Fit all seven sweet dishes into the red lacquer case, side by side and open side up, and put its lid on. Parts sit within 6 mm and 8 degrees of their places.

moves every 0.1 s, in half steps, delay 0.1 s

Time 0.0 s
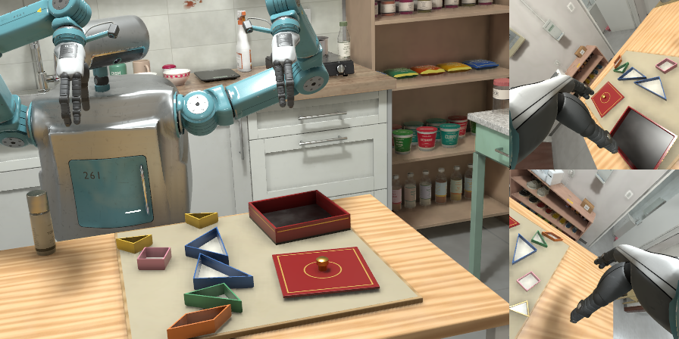C518 R402570583500600500503500400096t515488623i521606624m504606625e333546624 L505576619500600500497500600096t515512623i521394624m504394625e524577692

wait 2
R500502500
Re498496500 Le504502497
Re496492499 L500502500e506502497
Le506502497
Re496490499 Le507504495
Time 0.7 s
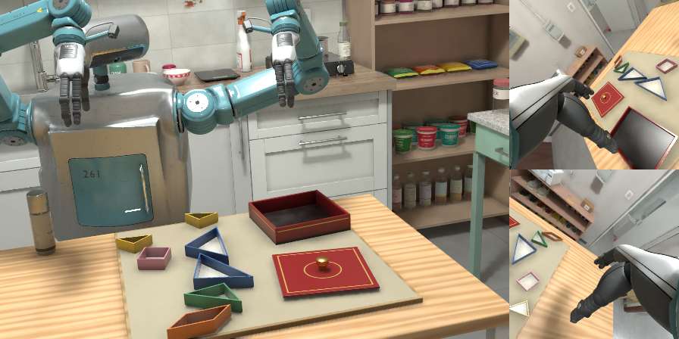C518 R402571583500600500503500400096t515488623i521606624m504606625e333545624 L505576619500600500497500600096t515512623i521394624m504394625e525577692

R500502498e496486501 Le507504493
Re494484501 Le508506488
Re494484499 Le508508487
Re494480499 Le506498499
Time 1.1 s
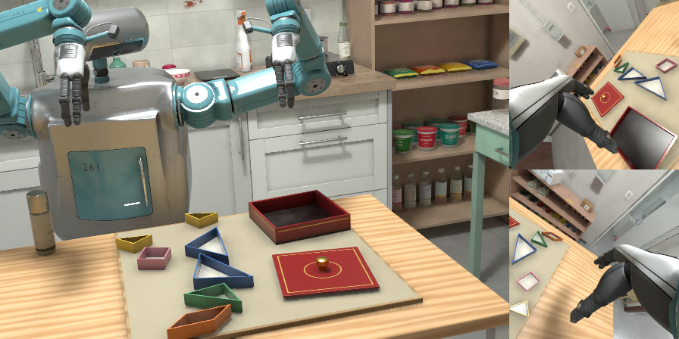C518 R402571583500600500503500400096t515488623i521606624m504606625e332542624 L505576619500600500497500600096t515512623i521394624m504394625e526578691

Re494478499 Le501478520
Re494478499 Le496462539
Re494478499 Le493454546
Re496478499 Le495454541
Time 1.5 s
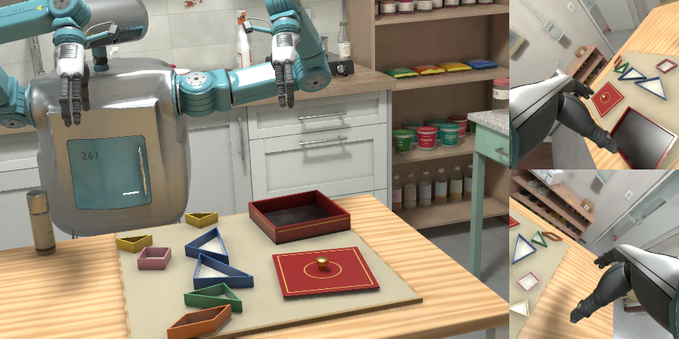C518 R402571583500600500503500400096t515488623i521606624m504606625e331537623 L505576619500600500497500600096t515512623i521394624m504394625e526575694

Re496476499 Le494454537
Re496474499 Le495456533
Re496474499 Le495454531
Re496474499 Le495454529
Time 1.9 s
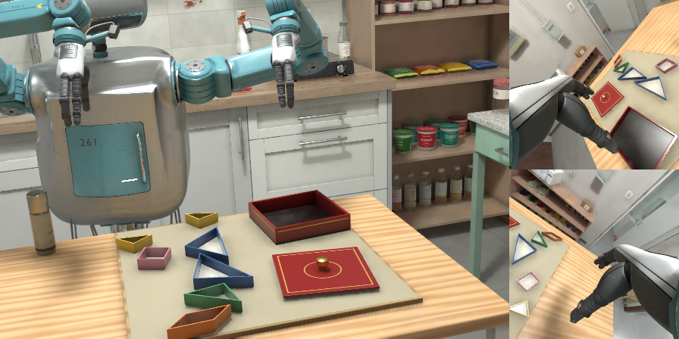C518 R402571583500600500503500400096t515488623i521606624m504606625e330532623 L505576619500600500497500600096t515512623i521394624m504394625e525565702

Re498474498 Le496456525
Re498474498 Le496456523
Re498474498 Le497458521
Re498474498 Le497458519
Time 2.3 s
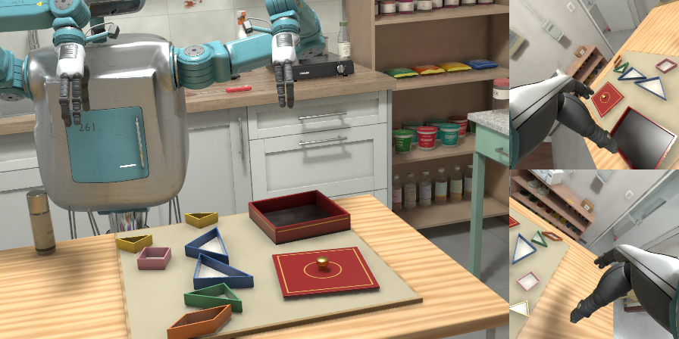C518 R402571583500600500503500400096t515488623i521606624m504606625e329527623 L505576619500600500497500600096t515512623i521394624m504394625e524556708

Re500474498 Le497458517
Re500476498 Le498460514
Re500478498 Le498462512
Re500480498 Le500464510
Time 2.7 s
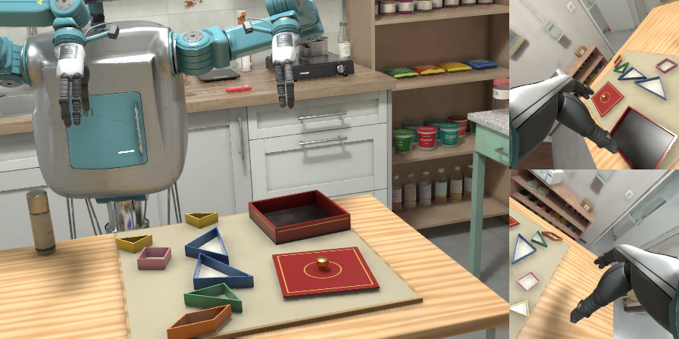C518 R402571583500600500503500400096t515488623i521606624m504606625e329521623 L505576619500600500497500600096t515512623i521394624m504394625e524547711

Re500480498 Le499466508
R500498500e500480498 Le499468506
Re502484498 Le499472506
Re502486498 L500498500e501476504
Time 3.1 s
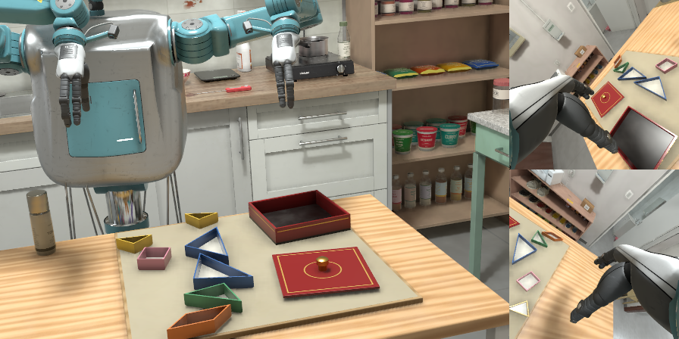C518 R402571583500600500503500400096t515488623i521606624m504606625e329517622 L505577619500600500497500600096t515512623i521394624m504394625e524539713

Re502486498 Le501478504
L500498500
Re502492500 Le500484502
R500498500
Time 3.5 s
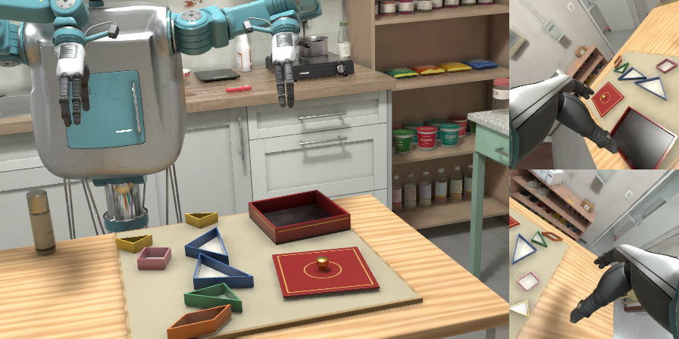C518 R402571583500600500503500400096t515488623i521606624m504606625e329514622 L505576619500600500497500600096t515512623i521394624m504394625e524535713

Re500492500 Le500488502
hold
hold
hold
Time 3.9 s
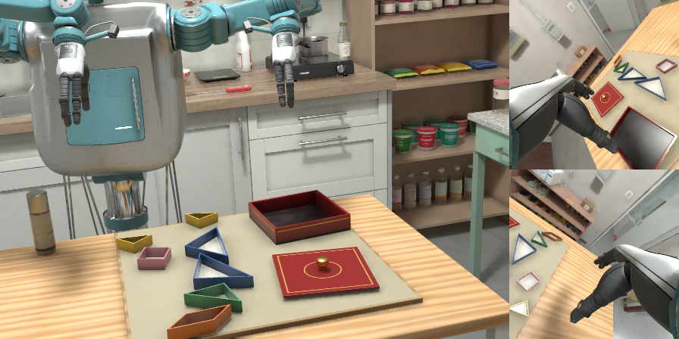C518 R402570583500600500503500400096t515488623i521606624m504606625e329513622 L505576619500600500497500600096t515512623i521394624m504394625e524533714

hold
hold
B500501505
B500504516
B500509531
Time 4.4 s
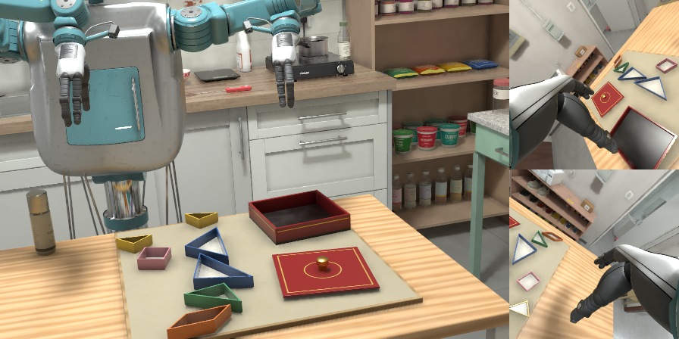C518 R402571583500600500503500400096t515488623i521606624m504606625e329513621 L506576620500600500497500600096t515512623i521394624m504394625e524533714

B500513544
B500515555
B499517564
B499519569
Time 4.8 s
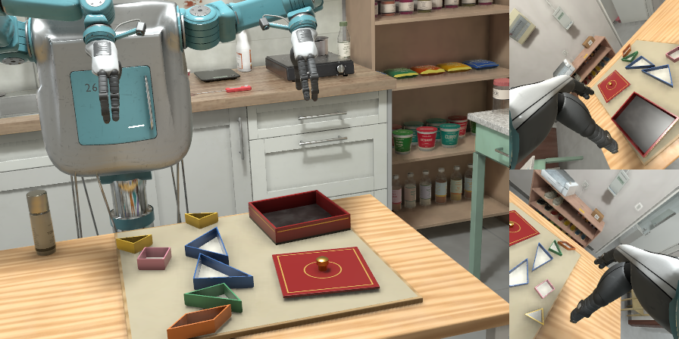C518 R422571586500600500516500401096t515488623i521606624m504606625e345513614 L520576635500600500484500599096t515512623i521394624m504394625e526533731

B499520571
B499519569
B499518565
B500516558
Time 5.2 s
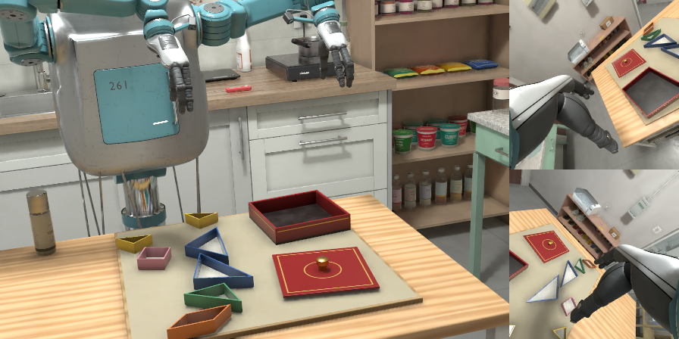C518 R455571596500600500537500407096t515488623i521606624m504606625e373513608 L540576666500600500463500593096t515512623i521394624m504394625e524533761

B500513548
B500509536
B500506522
B500502509
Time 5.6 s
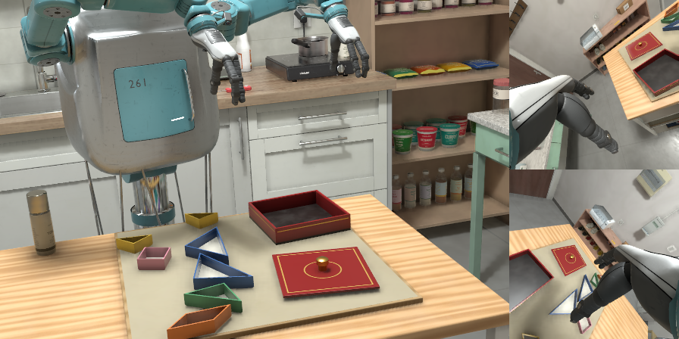C518 R476570608500600500551500414096t515488623i521606624m504606625e393513606 L549576689500600499449500586096t515512623i521394624m504394625e520533781

B501502509
B503505521
B505508536
B506511549
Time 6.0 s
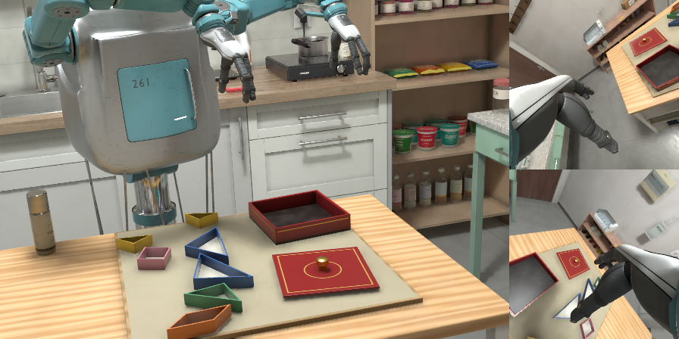C518 R481570610500600500554500416096t515488623i521606624m504606625e399513606 L551576695500600500446500584096t515512623i521394624m504394625e518533786

B507514559
B508516566
B508517570
B509517571
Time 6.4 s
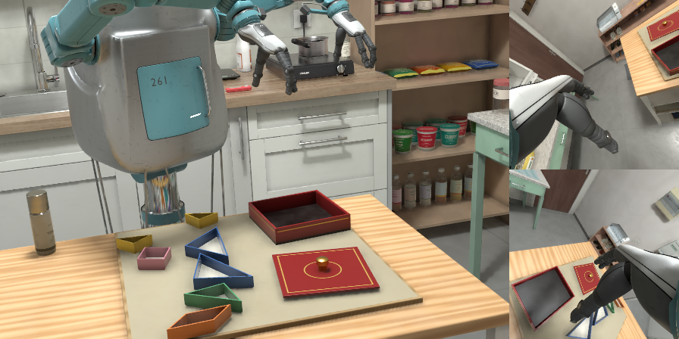C518 R503570625500600500568500427096t515488623i521606624m504606625e423513606 L557576721500600500432500573096t515512623i521394624m504394625e509533804

B509516569
B508515563
B506513555
B505511544
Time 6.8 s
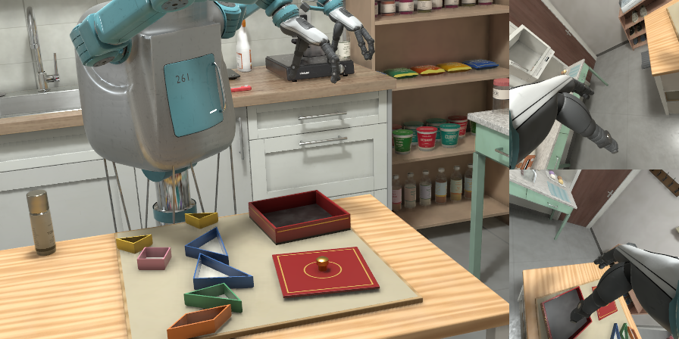C518 R527571647500600500582500443096t515488623i521606624m504606625e452513612 L559576752500600500418500557096t515512623i521394624m504394625e494533823

B504507531
B502504517
hold
hold
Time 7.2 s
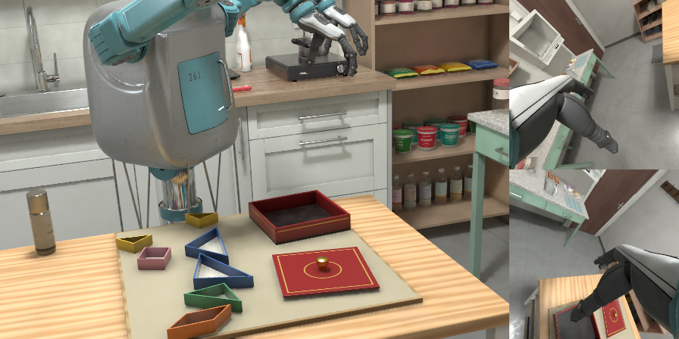C518 R536570660500600500588500452096t515488623i521606624m504606625e465513617 L557576768500600499412500548096t515512623i521394624m504394625e485533831

hold
hold
hold
R500500498
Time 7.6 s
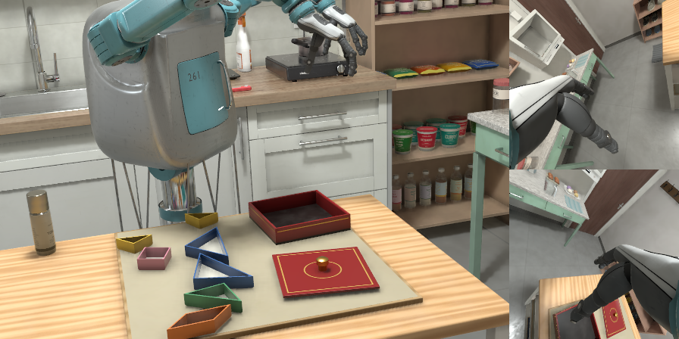C518 R535570660500600500588500452096t515488623i521606624m504606625e465513617 L557576768500600500413500548096t515512623i521394624m504394625e485533831

R502500488502504500500
R506502464506512499500e492514477
R510506436510520496500e487530460
R509514405512528496500e478544443
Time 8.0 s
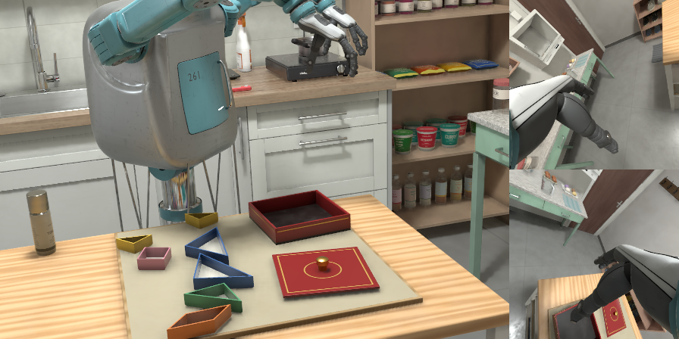C518 R536570657500600502586501448096t515488623i521606624m504606625e465514615 L557576768500600500413500548096t515512623i521394624m504394625e485533831

R504522378513538496500e466550433
R493532351513546496500e455558426
R477546325514554498500e442568422
R456562307510560500500e428574423
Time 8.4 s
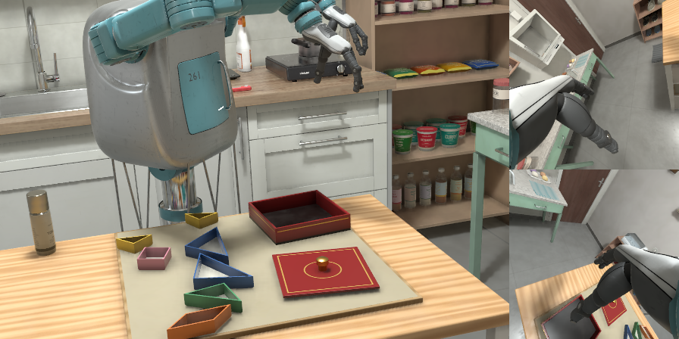C518 R537575632505599511569504428096t515488623i521606624m504606625e458525601 L557576768500600500413500548096t515512623i521394624m504394625e485533831

R432574296507564503500e417576429 Le500498500
R405580295503566506500e407572439
R378582303499566508500e402566449
R360576319495562509500e398556460
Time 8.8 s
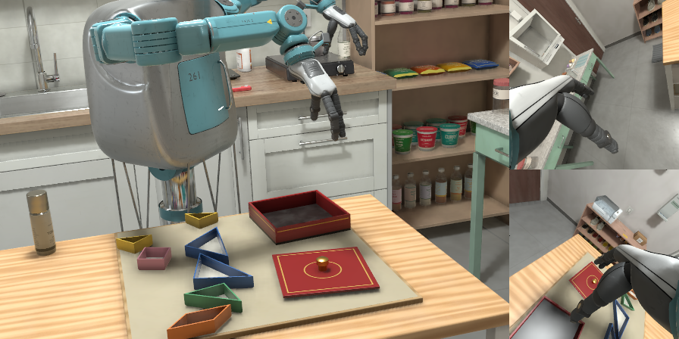C518 R523590590509599514530511405096t515488623i521606624m504606625e441540586 L557576768500600500413500548096t515512623i521394624m504394625e485533831

R350568341492558512500e402546472
R350556365490552514500e412536482
R362544391490544514500
R385530420490536512500
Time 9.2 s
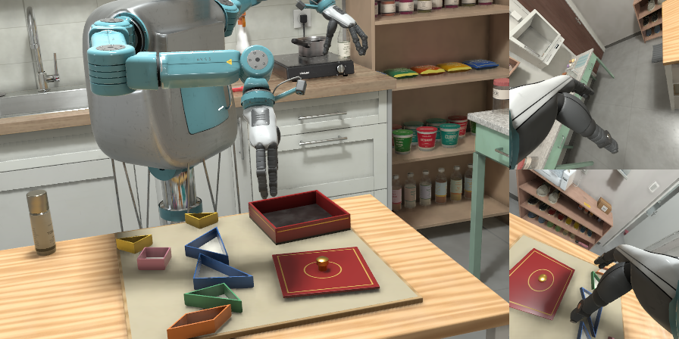C518 R492604555506600506486507401096t515488623i521606624m504606625e419551579 L557576768500600500413500548096t515512623i521394624m504394625e485532831

R416518447491524510500
R453508471495514505500
R482504489
hold
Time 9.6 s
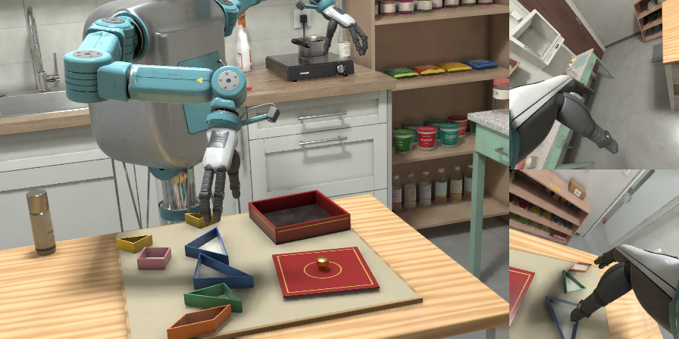C518 R473609542500600500467500406096t515488623i521606624m504606625e409552579 L557576768500600500413500548096t515512623i521394624m504394625e485532831

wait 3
Ri501500500
R500500500i502500500m501500500
Rm502500500
Ri502500500m502500500
hold
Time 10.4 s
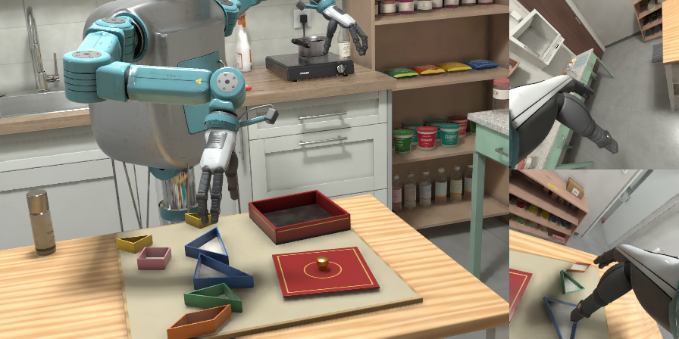C518 R473609541500600500467500406096t515488623i523605624m505606625e409552579 L557576768500600500413500548096t515512623i521394624m504394625e485532831

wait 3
R498500500t500505501i500492501m500494500
R496500501t500510501i500486501m500489500
R494502499t500511501i500486501m500488500
R491502497t500513500i500489500m500488500
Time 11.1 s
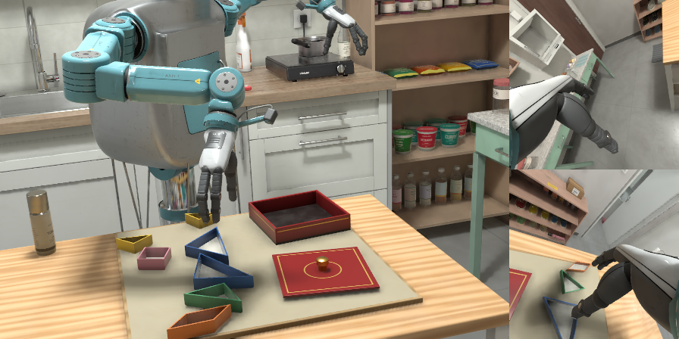C518 R472609541500600500467500406086t515495624i524594626m506598625e409552579 L557576768500600500413500548096t515512623i521394624m504394625e485532831

R487502496t500512500i500489500m500488500
R485504494t500512500i500490500m500488500
R483506495t500513500i500489500m500488500
R483506497t500511500i500488500m500488500
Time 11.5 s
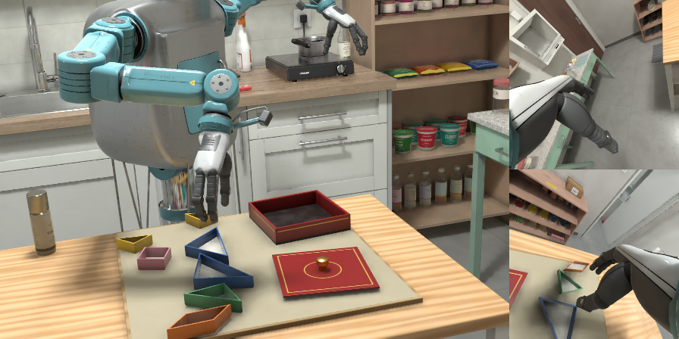C518 R470610540500600500467500406058t515509624i524581626m506584625e407552579 L557576768500600500413500548096t515512623i521394624m504394625e485532831

R481504497t500510500i500488500m500488500
R483504495t500509500i500494500m500488500
R483506495t500509500i500495500m500495500
R483506495t500503500m500496500
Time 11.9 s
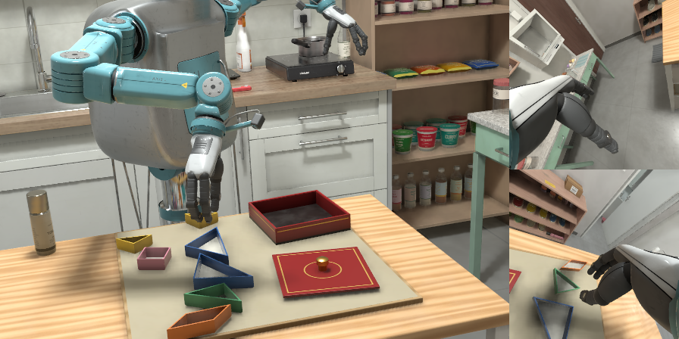C518 R466611540500600500467500406032t515522624i524569626m506569626e403552579 L557576768500600500413500548096t515512623i521394624m504394625e485532831

R483506497t500504500
R485506496t500502499i500497499m500497499
R488506498t501509498i499495498m500494498
R489506498t500501500i500499500m500499500
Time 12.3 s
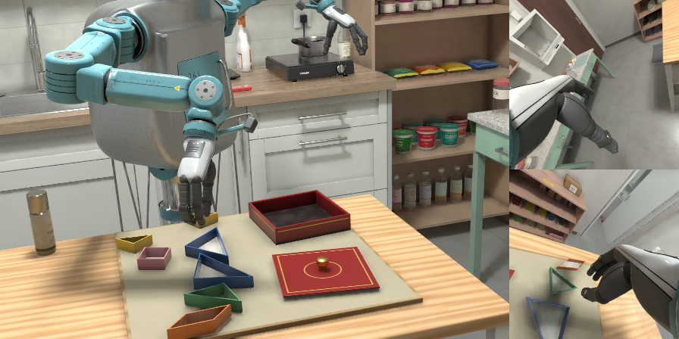C518 R462612539500600500467500406024t515527624i524566625m506566625e400552579 L557576768500600500413500548096t515512623i521394624m504394625e485532831

R494506499t500505499i500498500m500498500
R498504498t499497501i500503501m500503501
hold
hold
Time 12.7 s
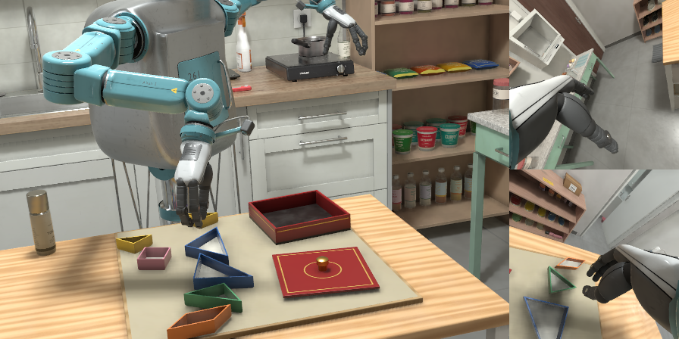C518 R461613538500600500467500406020t515529624i524565625m506565625e399552579 L557576768500600500413500548096t515512623i521394624m504394625e485532831

hold
R503506493
R506516485
R510532472
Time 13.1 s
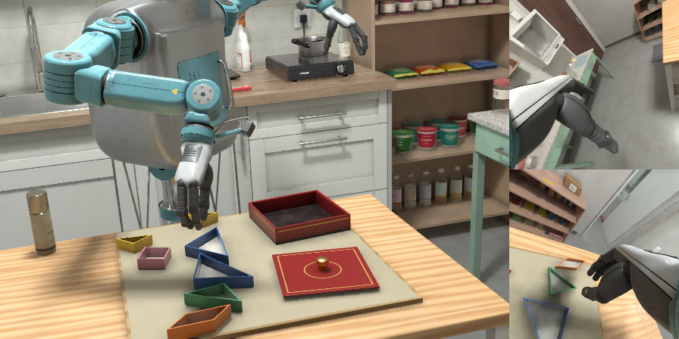C518 R462614537500600500467500406024t515527624i523566625m506566625e400552579 L557576768500600500413500548096t515512623i521394624m504394625e485532831

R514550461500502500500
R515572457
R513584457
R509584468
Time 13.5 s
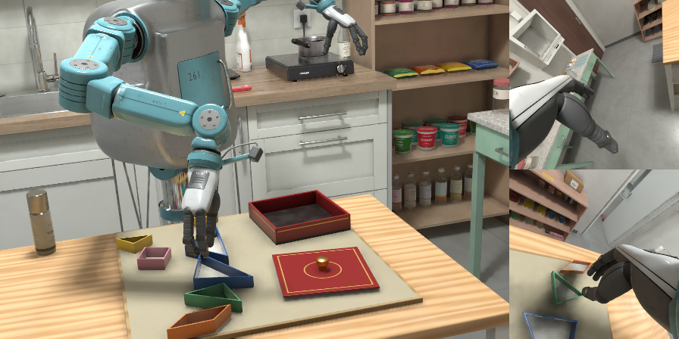C518 R465626530500600501466500406024t515527624i523566625m506566625e406556579 L557576768500600500413500548096t515512623i521394624m504394625e485532831

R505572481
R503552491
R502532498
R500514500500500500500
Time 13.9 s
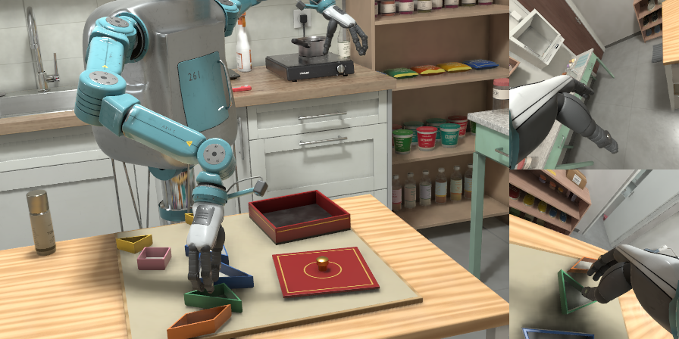C518 R466640526500600500466500406024t515527624i523566625m506566625e413563581 L557576768500600500413500548096t515512623i521394624m504394625e485532831

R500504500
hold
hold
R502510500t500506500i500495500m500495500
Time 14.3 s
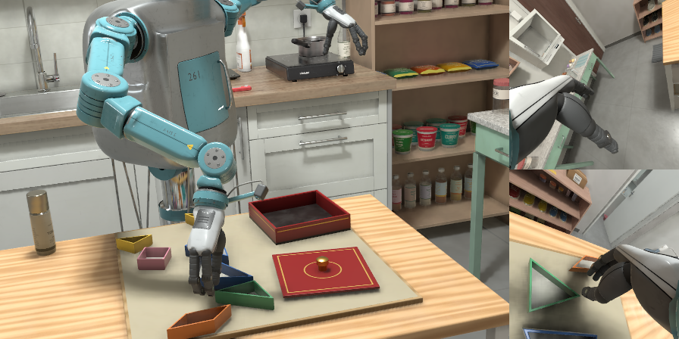C518 R466641526500600500466500406024t515527624i523566625m506566625e414564581 L557576768500600500413500548096t515512623i521394624m504394625e485532831

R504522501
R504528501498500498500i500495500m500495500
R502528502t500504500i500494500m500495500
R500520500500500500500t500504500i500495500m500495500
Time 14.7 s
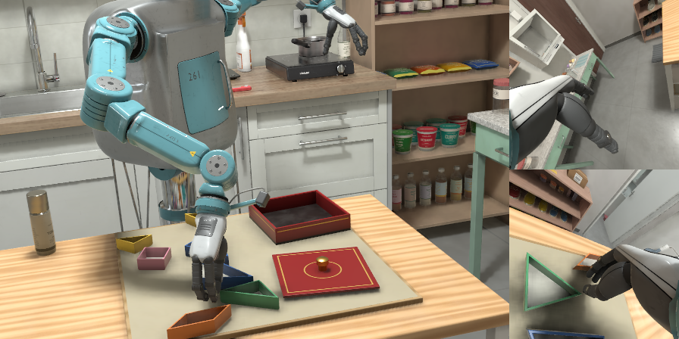C518 R466645526500600500466500406013t515533624i523561626m506561625e416566582 L557576768500600500413500548096t515512623i521394624m504394625e485532831

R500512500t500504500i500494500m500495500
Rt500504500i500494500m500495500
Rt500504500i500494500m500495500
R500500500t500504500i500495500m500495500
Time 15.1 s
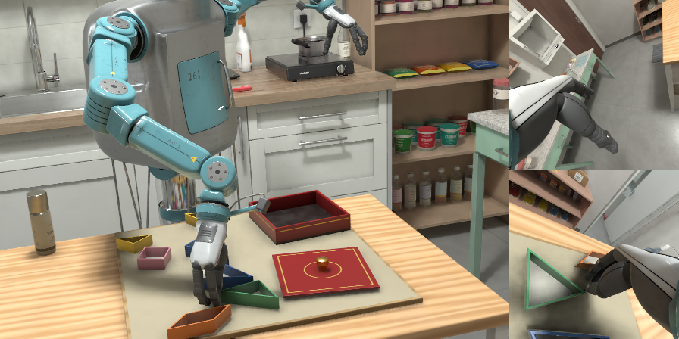C518 R466648526500600500466500406002t515537624i524554626m506555625e417568582 L557576768500600500413500548096t515512623i521394624m504394625e485532831

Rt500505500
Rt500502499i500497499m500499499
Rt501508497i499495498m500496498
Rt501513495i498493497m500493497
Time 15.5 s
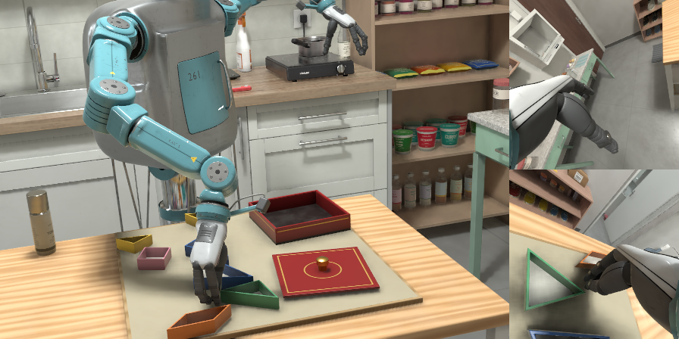C518 R466648526500600500466500406000t515541624i524550626m506551625e417568582 L557576768500600500413500548096t515512623i521394624m504394625e485532831

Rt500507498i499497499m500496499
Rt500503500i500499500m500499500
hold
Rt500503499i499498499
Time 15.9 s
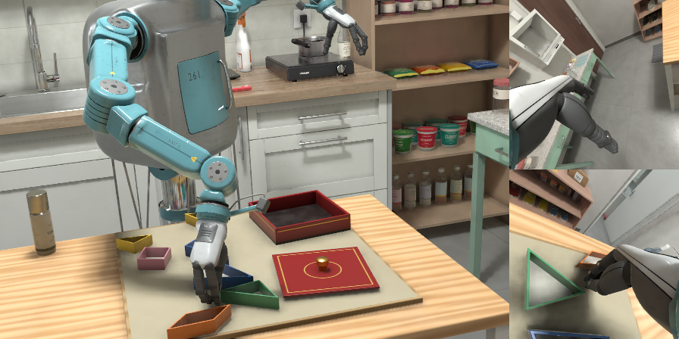C518 R466648526500600500466500406000t515542624i524551626m506550625e417568582 L557576768500600500413500548096t515512623i521394624m504394625e485532831

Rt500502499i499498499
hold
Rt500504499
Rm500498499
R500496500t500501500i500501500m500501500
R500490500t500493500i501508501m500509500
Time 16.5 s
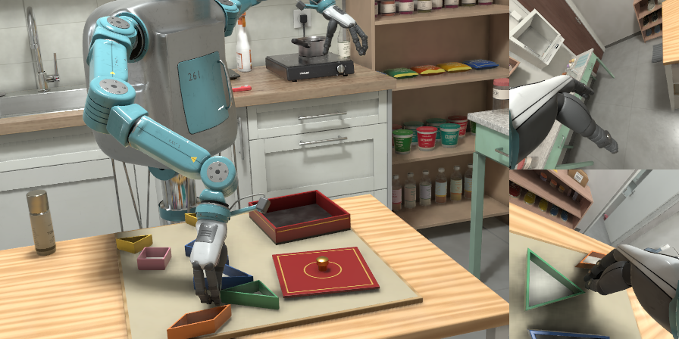C518 R466648526500600500466500406000t515542624i524551626m506550625e417568582 L557576768500600500413500548096t515512623i521394624m504394625e485532831

R500476500t500487500i500513501m500513501
R502464500t500486500i500514501m500514500e490476491
R516458499i499510499
R535458502i500504499
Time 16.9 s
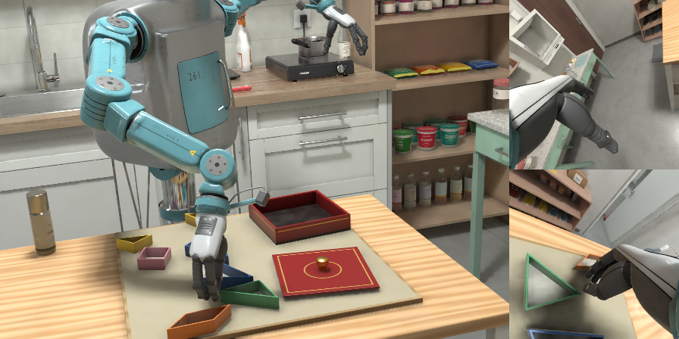C518 R466643526500600500466500406015t515532624i524562627m507562626e415565581 L557576768500600500413500548096t515512623i521394624m504394625e485533831

R554470505
R561488504
R555506503
R543518503
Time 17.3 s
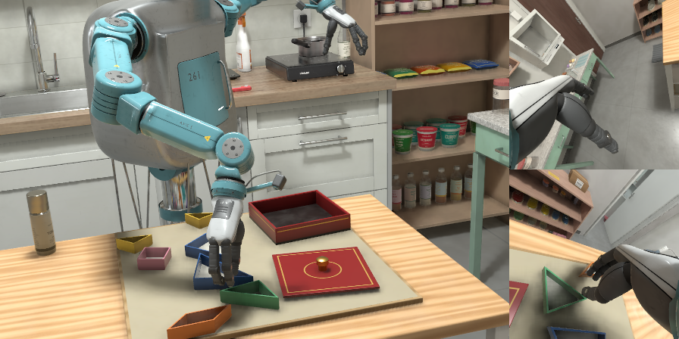C518 R476637527500600500466500406024t515527624i524566626m507566625e423564582 L557576768500600500413500548096t515512623i521394624m504394625e485533831

R525520502
R510516500
R504508499
hold
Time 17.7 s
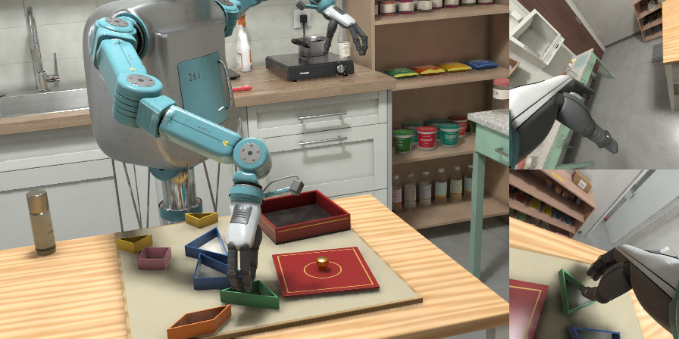C518 R482640527500600500466500406024t515527624i524566626m507566625e431567585 L557576768500600500413500548096t515512623i521394624m504394625e485533831

R500500500
hold
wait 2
R500512500500498500500t500505500i500495500m500495500
R498524500i500494500
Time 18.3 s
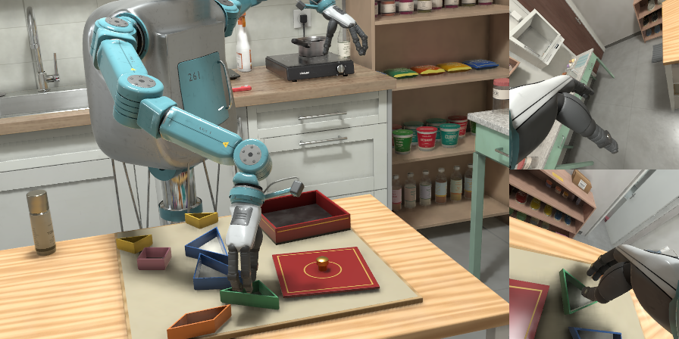C518 R483641527500600500466500406024t515527624i524566626m507566625e431567585 L557576768500600500413500548096t515512623i521394624m504394625e485533831

R498530500t500505500i500494500m500495500
R500528502t500504500i500494500m500495500
R500520500t500504500i500494500m500495500
R502512500t500504500i500494500m500495500
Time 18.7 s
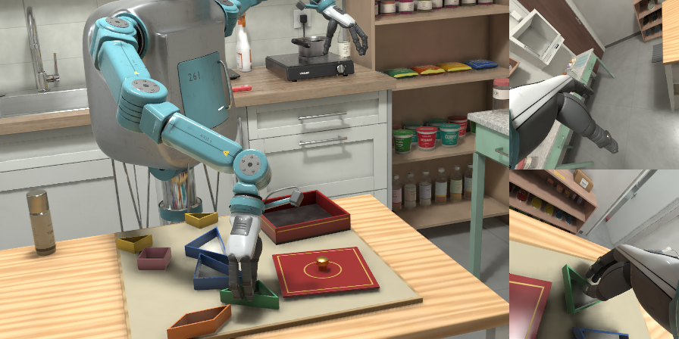C518 R482646527500600500467500406012t515533624i524559626m507561625e433570587 L557576768500600500413500548096t515512623i521394624m504394625e485533831

R500506500t500504500i500494500m500495500
Rt500504500i500495500m500495500
Rt500505500m500495500
Rt500501500i499497499m500499500
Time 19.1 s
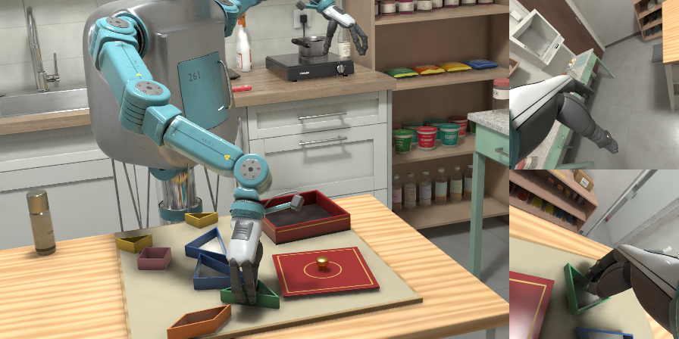C518 R482648527500600500467500406002t516537625i525553626m507554626e434571588 L557576768500600500413500548096t515512623i521394624m504394625e485533831

Rt500507497i498494498m499498498
Rt501513494i497492496m499495496
Rt502517493i497491496m499493496
hold
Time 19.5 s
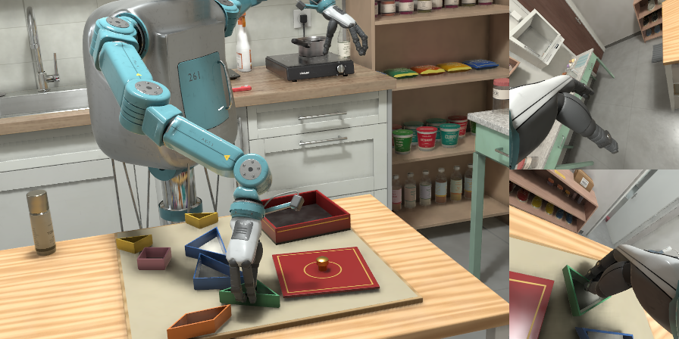C518 R482648527500600500467500406000t515538624i524551626m506553625e434571588 L557576768500600500413500548096t515512623i521394624m504394625e485533831

hold
R500484500
R500466502
R502444514500494500500
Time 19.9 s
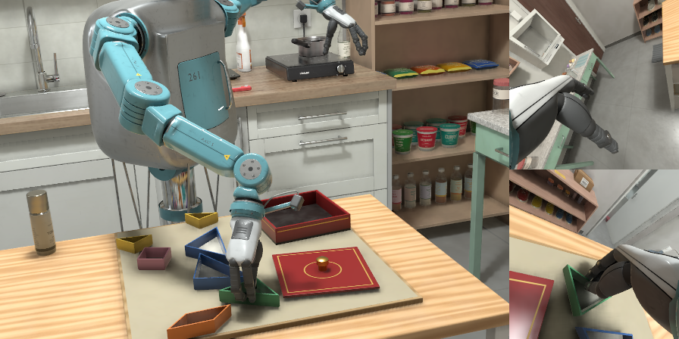C518 R482647527500600500467500406000t515539624i523551625m506552625e433570587 L557576768500600500413500548096t515512623i521394624m504394625e485533831

R505432532500488500500e457456471
R510442559500476500500
R513466587500466502500
R514482599500462502500
